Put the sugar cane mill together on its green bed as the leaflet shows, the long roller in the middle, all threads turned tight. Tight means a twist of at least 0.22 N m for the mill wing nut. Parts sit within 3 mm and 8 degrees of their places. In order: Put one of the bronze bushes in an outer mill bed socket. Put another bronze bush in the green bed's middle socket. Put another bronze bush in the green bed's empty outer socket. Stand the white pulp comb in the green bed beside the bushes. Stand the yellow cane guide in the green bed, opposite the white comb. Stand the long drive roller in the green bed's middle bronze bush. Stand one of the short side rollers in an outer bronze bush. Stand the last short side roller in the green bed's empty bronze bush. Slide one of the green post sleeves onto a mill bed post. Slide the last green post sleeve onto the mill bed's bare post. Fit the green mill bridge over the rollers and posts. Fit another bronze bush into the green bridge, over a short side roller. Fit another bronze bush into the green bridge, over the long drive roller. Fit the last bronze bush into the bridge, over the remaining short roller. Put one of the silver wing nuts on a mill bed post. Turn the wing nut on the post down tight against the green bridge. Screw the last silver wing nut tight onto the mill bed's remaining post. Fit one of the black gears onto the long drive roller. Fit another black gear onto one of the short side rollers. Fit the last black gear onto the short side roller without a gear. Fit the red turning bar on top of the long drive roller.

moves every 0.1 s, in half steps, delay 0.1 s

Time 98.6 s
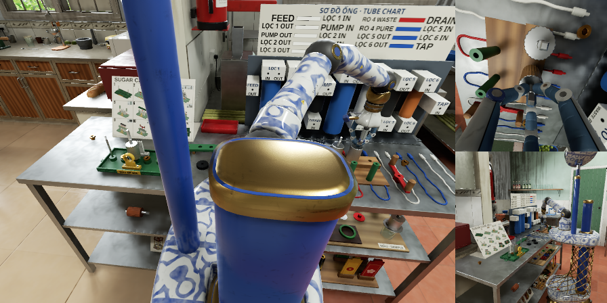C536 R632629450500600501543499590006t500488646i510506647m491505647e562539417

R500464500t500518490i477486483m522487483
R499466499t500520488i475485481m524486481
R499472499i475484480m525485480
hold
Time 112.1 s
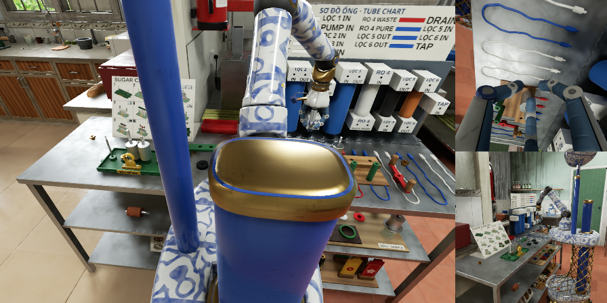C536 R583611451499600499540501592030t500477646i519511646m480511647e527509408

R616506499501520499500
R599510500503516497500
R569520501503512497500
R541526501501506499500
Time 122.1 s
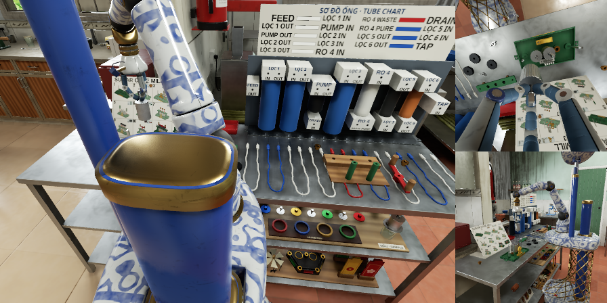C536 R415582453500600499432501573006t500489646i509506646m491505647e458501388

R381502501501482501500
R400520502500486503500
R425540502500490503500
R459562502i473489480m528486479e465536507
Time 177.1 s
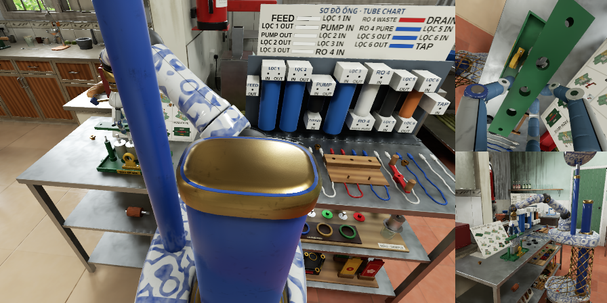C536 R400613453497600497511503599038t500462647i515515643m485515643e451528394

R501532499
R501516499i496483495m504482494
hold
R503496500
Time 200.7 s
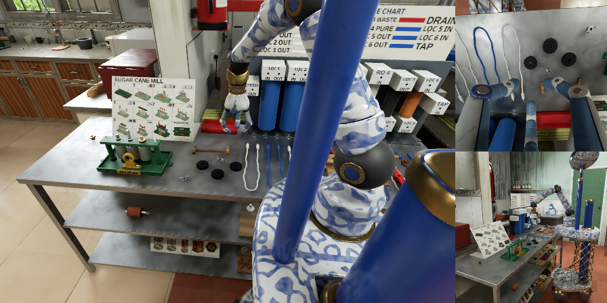C536 R511611444500600499424501564044t500470646i526515647m474515646e539504385

R633498502500530497500e542480488
R633500502500532497500e538484490
R633500502499534499500e538488496
R630498502499536499500
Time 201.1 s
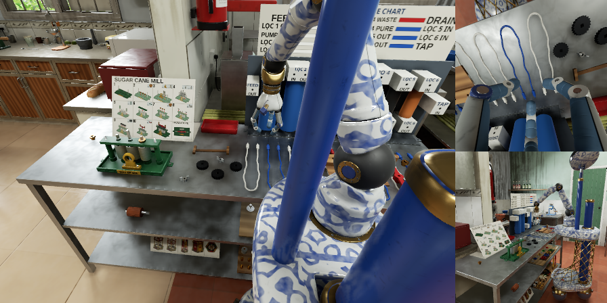C536 R540611445500600499441501581044t500470646i526515647m474515646e550499382

R630498502501536499500
R629498501501536499500
R630498502500536497500
R630500502500536497500
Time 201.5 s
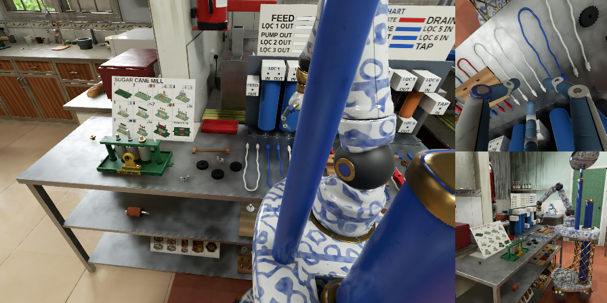C536 R568610445500600499465500594044t500470646i526515647m474515646e558497383

R629500501500538497500
R629498501500538497500
R630498502501536499500
R629500501501536499500e534520539
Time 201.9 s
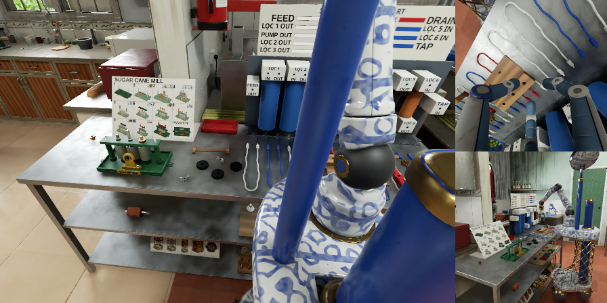C536 R597610446500600499493501600044t500470646i526515647m474515646e566498387

R629500501501538499500
R629502501501536499500
R629504501501536499500
R629508501500534497500
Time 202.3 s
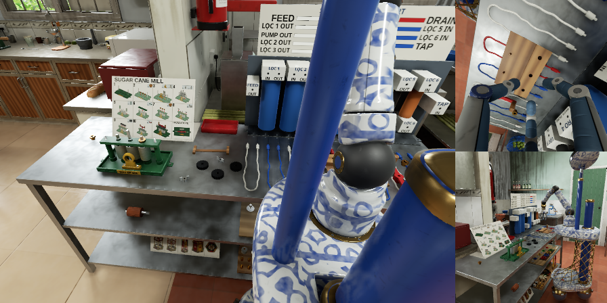C536 R625611447500600499521501598044t500470646i526515647m474515646e575504396

R629512501500534497500
R630518502501532499500
R630524502501530499500e575566538
R627534502503530497500
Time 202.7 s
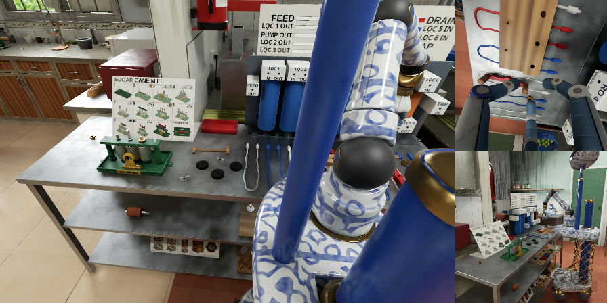C536 R653614447500600499544501590044t500470646i526515647m474515646e590514406

R624544502503528497500
R617558501501526499500
R605572502501524499500
R582586502503522497500
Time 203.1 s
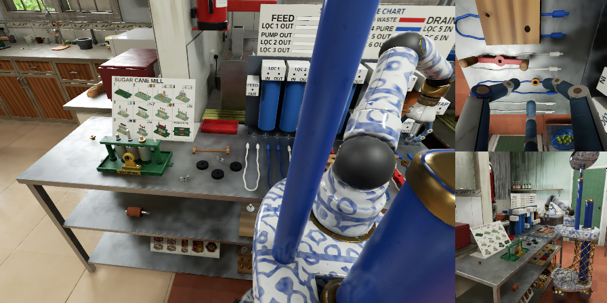C536 R680624447499600498562502578044t500470646i526515647m474515646e610533411

R557590503503516497500
R530578504503512497500
R513558504503508497500
R503534503
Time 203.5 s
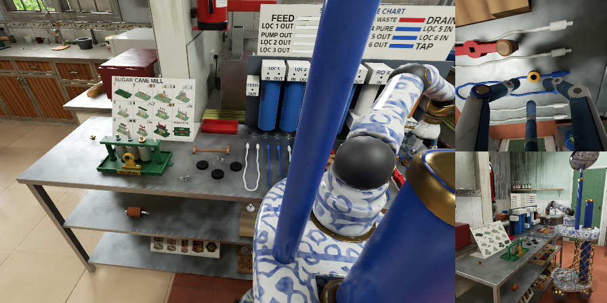C536 R691642448500600499571501570044t500470646i526515647m474515646e623552411

R499516501
R499506501
hold
hold
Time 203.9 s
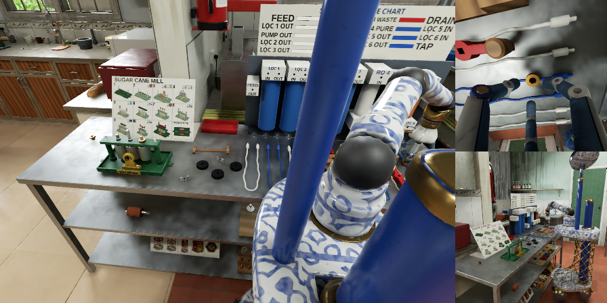C536 R691645448501600500572500570044t500470646i526515647m474515646e624555411

hold
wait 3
R497504503
R496512504501500501500
R494524506
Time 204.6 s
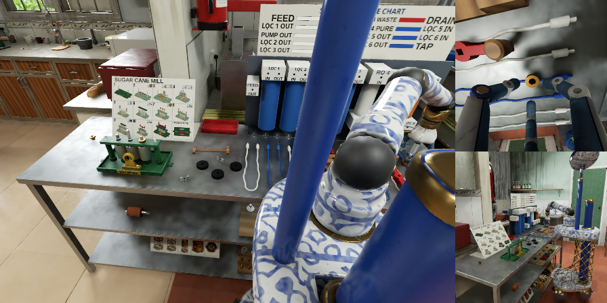C536 R691646448501600500572500570044t500470646i526515647m474515646e623555412

R496534504
R497530503
R499518501
hold
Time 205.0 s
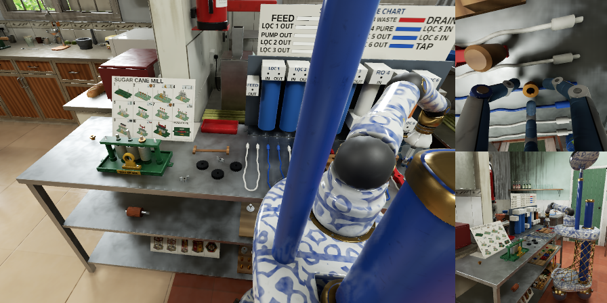C536 R690652449500600500572500570044t500470646i526515647m474515646e624559412

hold
Rt500503500i498498500m502499500
Rt500505500i496497500m504498500
Ri496497500
Rt500505500i495497500m503498500
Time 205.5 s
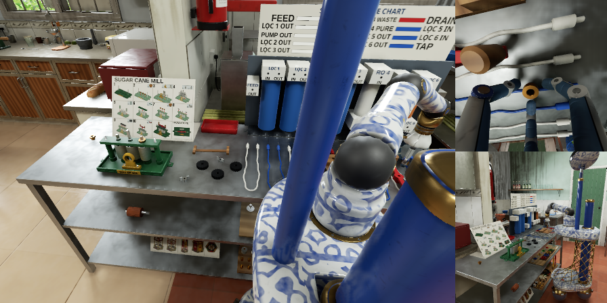C536 R690653449500600500572500570040t500473646i524514647m476514646e624559412

Rt500505500i495498500m503498500
Rt500505500i495498500m503498500
Rt500505500i495497500m503498500
Rt500505500i496497500m504498500
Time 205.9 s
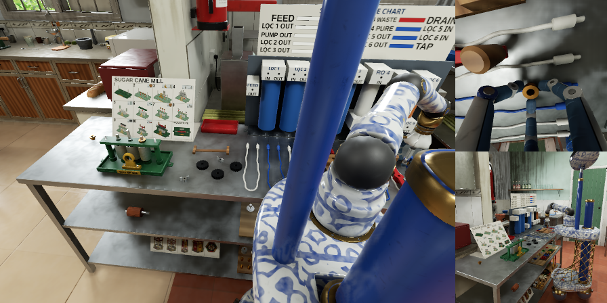C536 R690653449500600500572500570029t500479647i519511647m480512646e624559412

Rt500502500i500499500m504498500
Ri498498499m501499500
Rt500505497i492495496m505497497
Rt500509496i488493494m509494495
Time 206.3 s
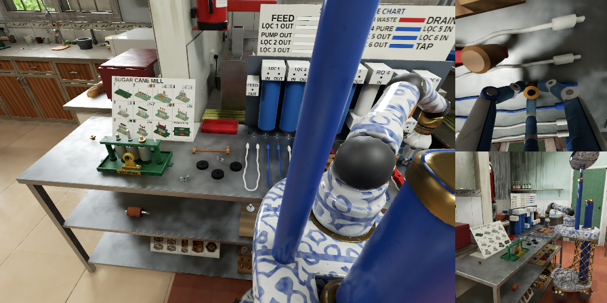C536 R690653449500600500572500570025t500481647i518510647m482511647e624559412

hold
R500494500i490494495m508495496
R500486500
R500472497
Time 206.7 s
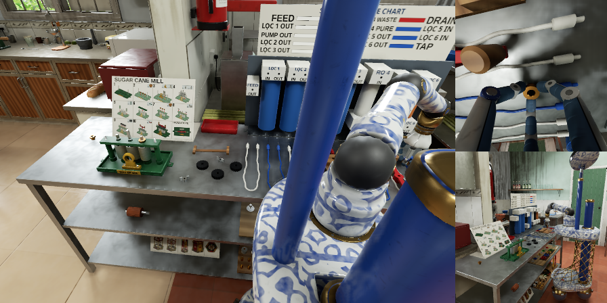C536 R690652449500600500572500570023t500482646i516510646m482510646e624559412

R500456497
R500434500e489466500
R500422500e489464500
R499426501
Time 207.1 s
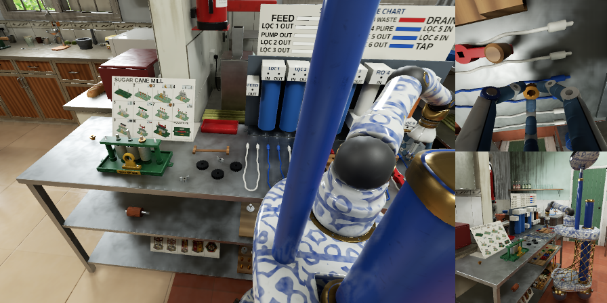C536 R690643449500600500572499570023t500482646i516510646m482510646e622553412

R500440500i489493494m510495495
R500460500i490494495m509495496
R501480499
R500492500
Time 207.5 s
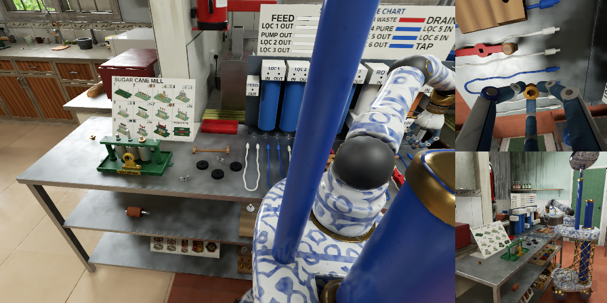C536 R690630449500600501572499570023t500482646i516510646m482510646e621547411

hold
hold
hold
hold
B500504500
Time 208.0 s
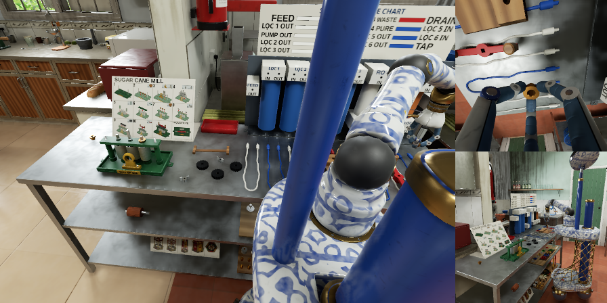C536 R690629449500600500572500570023t500482646i516510646m482510646e621546411

B500509500
B499514500
B499519500
B499524500
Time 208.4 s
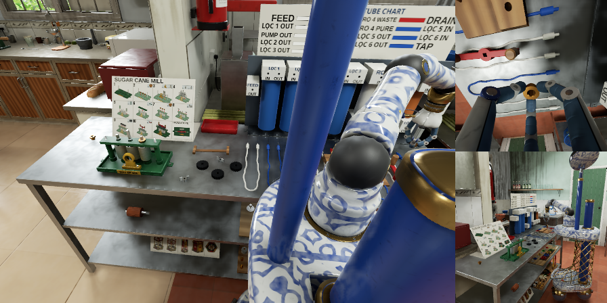C536 R686629449500600500572500570023t500482646i516510646m482510646e617546411

B499528500
B498532500
B498536499
R499498499 B498540499
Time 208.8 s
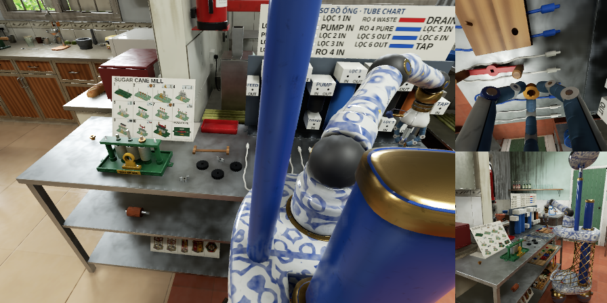C536 R674629450500600500572500570023t500482646i516510646m482510646e605546411

B498544500
B498548500
B498551500
B498553500
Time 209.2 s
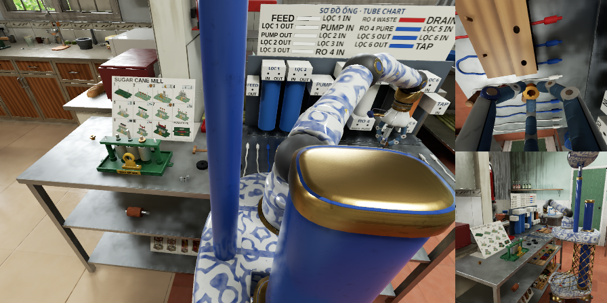C536 R655629451500600500572500570023t500482646i516510646m482510646e586546412

Ri491494496 B498555500
B498557499
B497559499
B497561500
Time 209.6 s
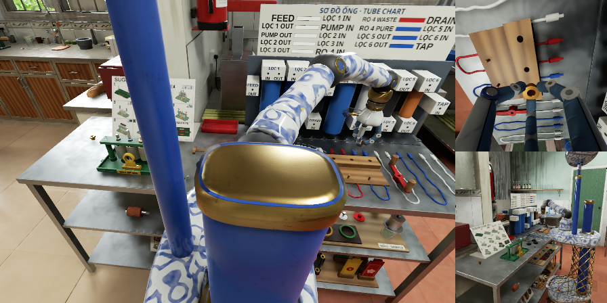C536 R632629452500600500572500570023t500482646i516510647m482510646e562546414

B497562500
B498562500
B498562500
B497562499
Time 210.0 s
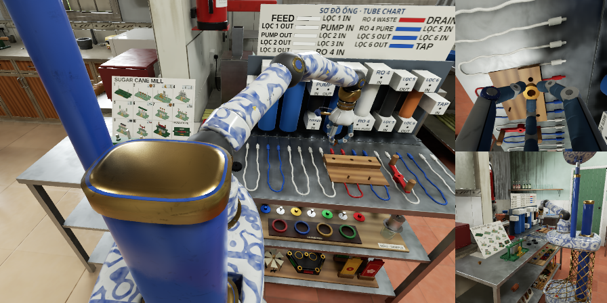C536 R605629453500600500572500570023t500482646i516510647m482510646e536546415

B497562499
B497561500
B497559500
B498557500
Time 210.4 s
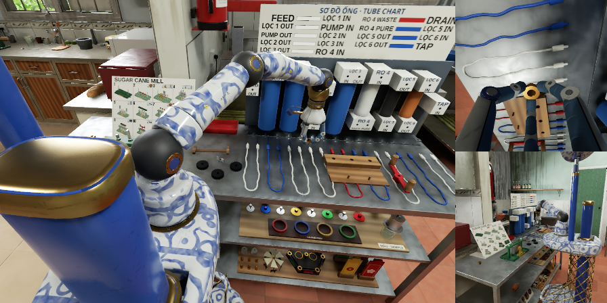C536 R578629455500600500572500569023t500482646i516510647m482510646e509546416

B498555500
B498552499
B498550499
B498547500
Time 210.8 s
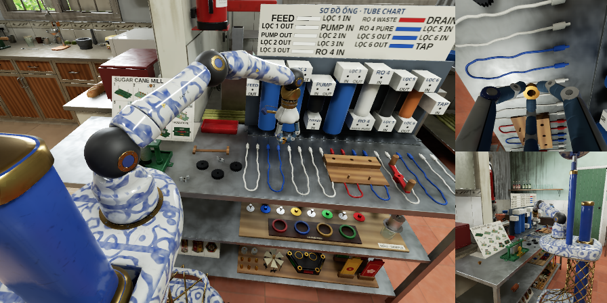C536 R554629456500600500572500569023t500482646i516510647m482510646e484546418

B498543500
B498539500
B498536500
B499532500
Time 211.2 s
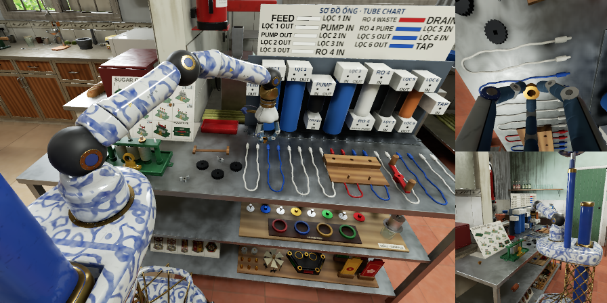C536 R535629457500600500572500569023t500482646i516510647m482510646e465546419

B499528500
B499523500
B499518500
B499513500
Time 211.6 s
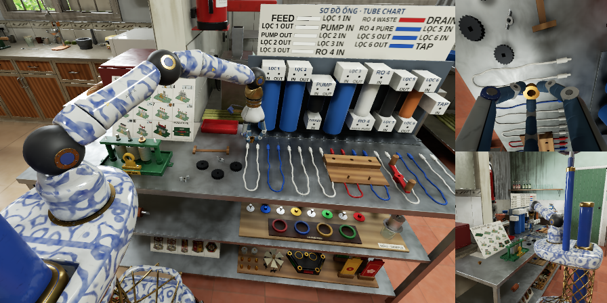C536 R522629458500600500572500569023t500482646i516510647m482510646e453546420

B500508500
hold
hold
hold
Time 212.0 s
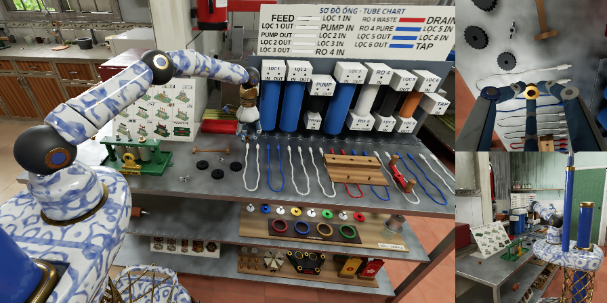C536 R518629458500600500572500569023t500482646i516510647m482510646e449546420

hold
Rm507495496
hold
hold
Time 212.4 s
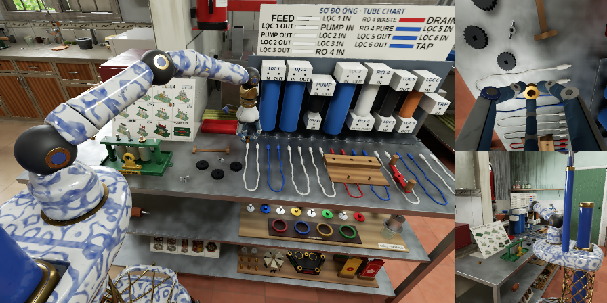C536 R518629458500600500572500569023t500482646i516510647m482510646e449546420

R500496500
R500490500
R496472499500498500500
R487454499500496500500
